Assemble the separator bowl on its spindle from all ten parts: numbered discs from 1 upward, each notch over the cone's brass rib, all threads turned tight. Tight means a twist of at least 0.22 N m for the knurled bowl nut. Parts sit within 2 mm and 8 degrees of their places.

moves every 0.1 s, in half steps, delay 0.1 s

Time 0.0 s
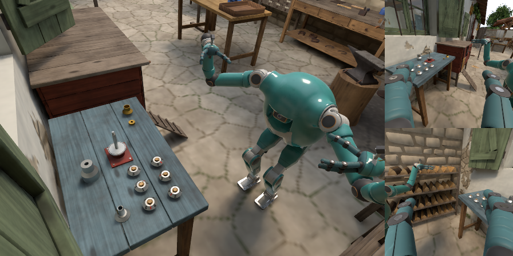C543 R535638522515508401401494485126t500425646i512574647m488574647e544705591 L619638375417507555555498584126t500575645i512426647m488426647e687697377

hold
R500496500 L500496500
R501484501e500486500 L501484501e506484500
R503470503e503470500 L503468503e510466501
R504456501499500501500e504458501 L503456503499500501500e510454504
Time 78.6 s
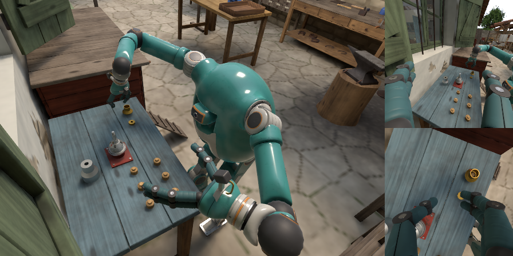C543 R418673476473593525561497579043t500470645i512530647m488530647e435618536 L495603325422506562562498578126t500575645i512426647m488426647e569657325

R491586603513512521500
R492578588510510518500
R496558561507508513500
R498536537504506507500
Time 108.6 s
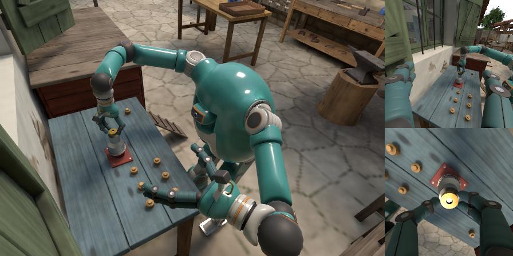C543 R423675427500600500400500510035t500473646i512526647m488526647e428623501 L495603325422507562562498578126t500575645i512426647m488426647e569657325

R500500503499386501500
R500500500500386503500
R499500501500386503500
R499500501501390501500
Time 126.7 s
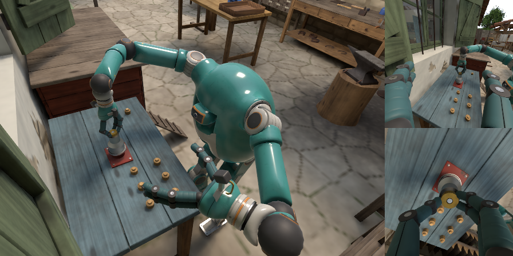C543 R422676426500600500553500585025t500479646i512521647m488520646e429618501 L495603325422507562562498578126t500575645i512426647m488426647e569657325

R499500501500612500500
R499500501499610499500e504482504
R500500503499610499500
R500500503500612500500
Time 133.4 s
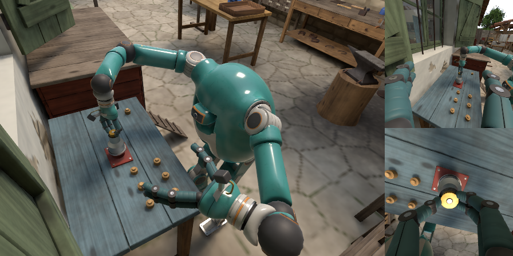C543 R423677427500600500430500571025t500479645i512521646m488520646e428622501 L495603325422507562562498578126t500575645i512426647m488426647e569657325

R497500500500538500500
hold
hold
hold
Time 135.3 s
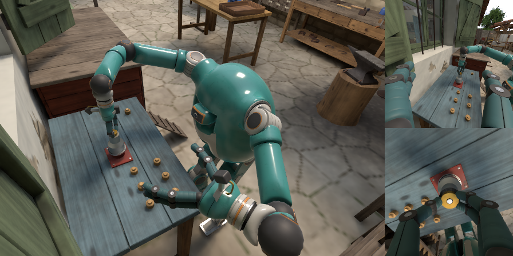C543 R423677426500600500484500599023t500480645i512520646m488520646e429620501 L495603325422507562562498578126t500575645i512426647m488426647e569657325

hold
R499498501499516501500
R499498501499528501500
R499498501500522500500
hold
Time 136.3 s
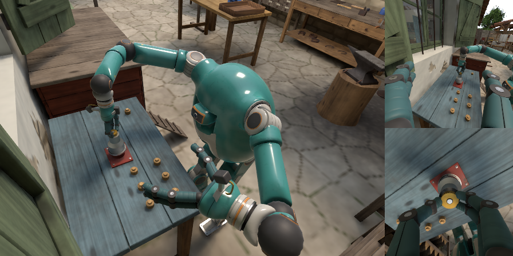C543 R423677426500600500500500600023t500480645i512520646m488520646e429620501 L495603324422507562562498578126t500575645i512426647m488426647e569657325

R499498501500520500500
R499498501500508500500
hold
hold
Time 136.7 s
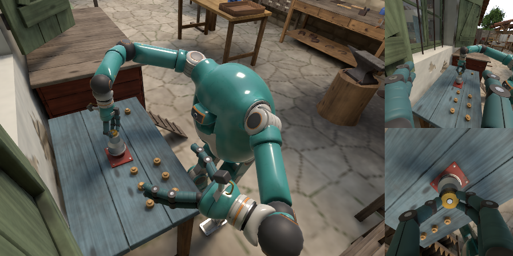C543 R422677426500600500513500599023t500480645i512520646m488520646e429620501 L495603324422507562562498578126t500575645i512426647m488426647e569657325

hold
R499498501500514500500
R499498501499528499500
R499498501499522499500
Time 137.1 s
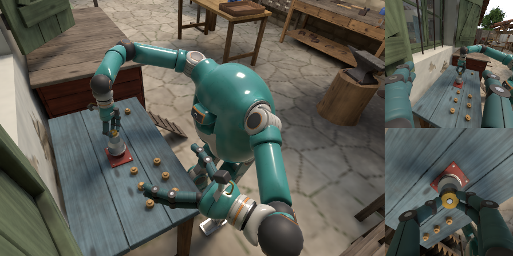C543 R422677426500600500520500598023t500480645i512520646m488520646e429619501 L495603324422507562562498578126t500575645i512426647m488426647e569657325

hold
hold
hold
hold
R499500501500516500500
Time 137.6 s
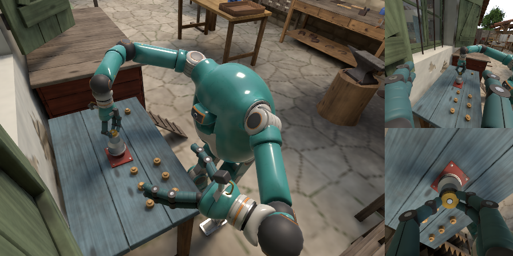C543 R422677426500600500526500596023t500480645i512520646m488520646e429619501 L495603324422507562562498578126t500575645i512426647m488426647e569657325

R499500501500528500500
R499498501500520500500
R499498501500508500500
hold
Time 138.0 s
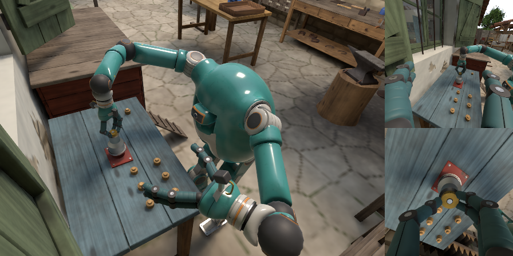C543 R422677426500600500539500592023t500480645i512520646m488520646e429619501 L495603324422507562562498578126t500575645i512426647m488426647e569657325

hold
hold
R499500501499516501500
R499500501499528501500
R499498501500522500500
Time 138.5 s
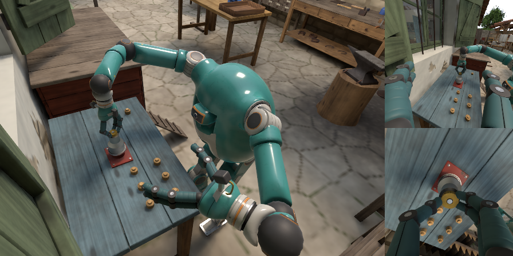C543 R422677426500600500546500589023t500480645i512520646m488520646e429619501 L495603324422506562562498578126t500575645i512426647m488426647e569657325

hold
Rm500473488
hold
hold
hold
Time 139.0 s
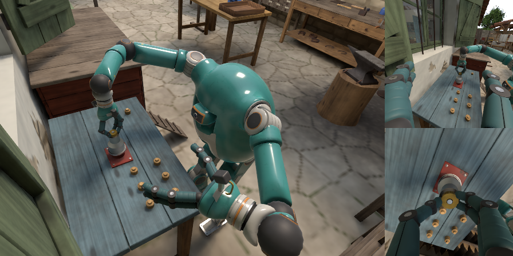C543 R422677427500600500551500586023t500480645i512519646m488520646e429619501 L495603325422507562562498578126t500575645i512426647m488426647e569657325

hold
hold
hold
R500498500500506500500
R500498500500510500500
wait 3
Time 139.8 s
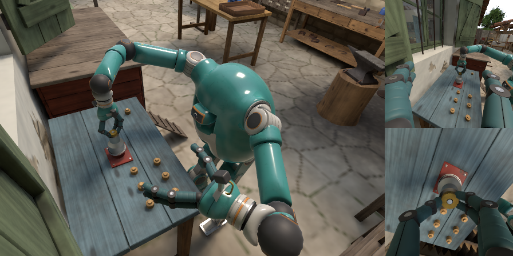C543 R422677427500600500554500584023t500480645i512519646m488520646e429619501 L495603325422507562562498578126t500575645i512426647m488426647e569657325

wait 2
Rt500518493i500487496m500485495
R500496500t500499500i500499500m500499500
Rt500499500i500501500m500501500
Rt500498500i500503500m500502500
Rt500497500i500503500m500503500
R500500500500502500500t500493500i500508500m500507500
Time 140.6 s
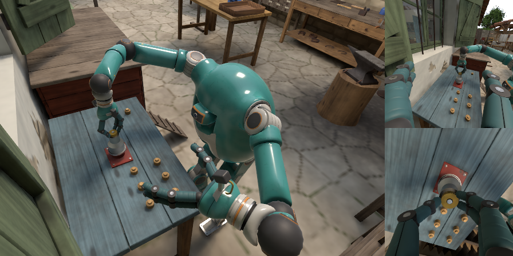C543 R422676427500600500554500584029t500477646i512522647m488523647e429619501 L495603325422507562562498578126t500575645i512426647m488426647e569657325

Rt500491500i500511500m500509500
Ri500508500
Ri500504500m500503500
hold
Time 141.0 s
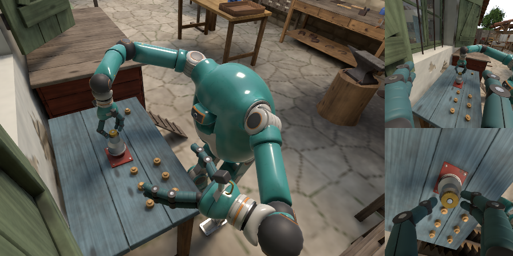C543 R422676427500600500555500584046t500468646i512531647m488531647e429619501 L495603325422507562562498578126t500575645i512426647m488426647e569657325

hold
R500498500
hold
R500496500
R500492503
R499484504499500501500
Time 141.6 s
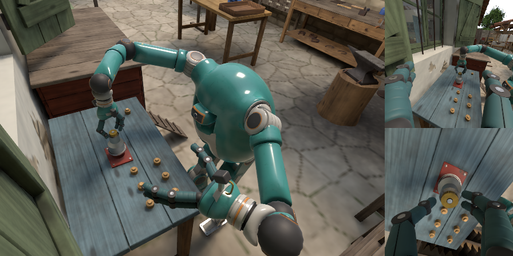C543 R422676427500600500555500584048t500467646i512532647m488532647e429618501 L495603325422507562562498578126t500575645i512426647m488426647e569657325

R493466516494500509500e506474525
R483444534490500518500
R472430557483500531500
R460434578479500541500
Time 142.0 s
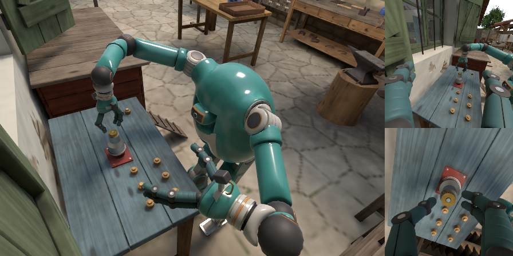C543 R420669430493600496555507583048t500467646i512532647m488532647e430614507 L495603324422506562562498578126t500575645i512426647m488426647e569657325

R456444585476500544500
R458466582476500541500
R467484565481500534500
R478496543489500523500
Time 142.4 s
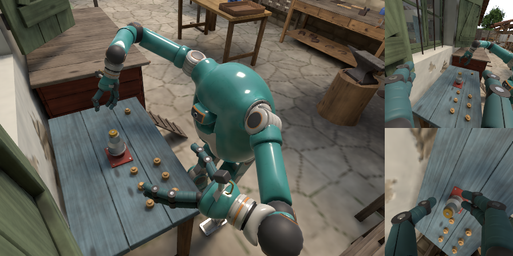C543 R410657449460589478547540579048t500467646i512532647m488532647e438610538 L495603325422506562562498578126t500575645i512426647m488426647e569657325

R487500521496500513500
R496500507
hold
hold
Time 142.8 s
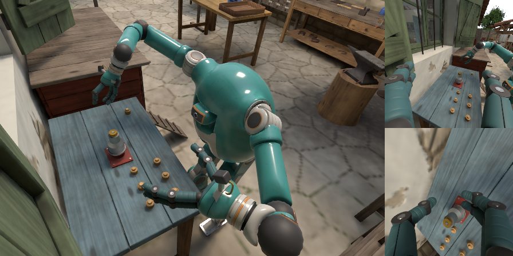C543 R407656453453585475543546578048t500467646i512532647m488532647e440611542 L495603324422507562562498578126t500575645i512426647m488426647e569657325

hold
hold
hold
R500502500
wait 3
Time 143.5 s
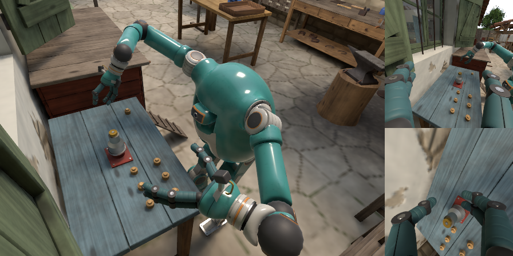C543 R407657453453585475543546578048t500467646i512532647m488532647e440611542 L495603325422507562562498578126t500575645i512426647m488426647e569657325

hold
hold
hold
hold
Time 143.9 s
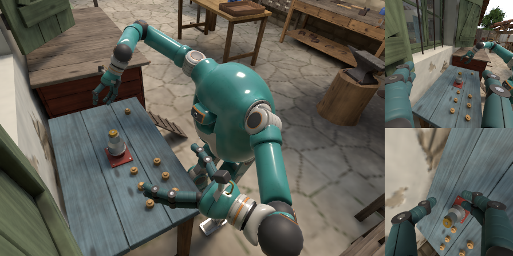C543 R407657453453585475543546578048t500467646i512532647m488532647e440611542 L495603325422507562562498578126t500575645i512426647m488426647e569657325

hold
hold
hold
hold
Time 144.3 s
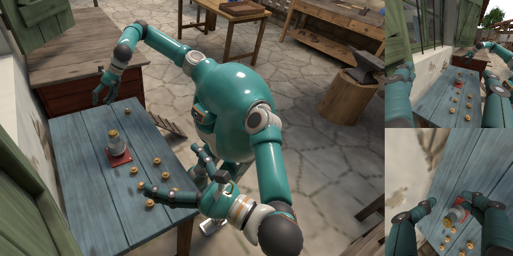C543 R407657453453585475543546578048t500467646i512532647m488532647e440611542 L495603325422507562562498578126t500575645i512426647m488426647e569657325

done
